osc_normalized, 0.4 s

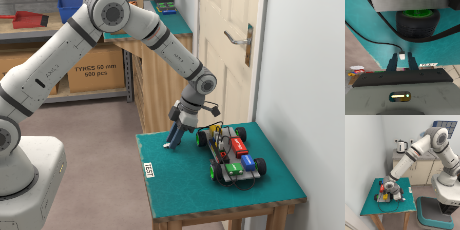R 488 247 19, -41 -12 -91, 26 -97 1, 28. Camera 527 -893 784, -3 86 -50, 100 3 -1

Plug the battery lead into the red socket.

[-0.007, 0.000, -0.015, 0.000, 0.000, 0.000, 1.00]
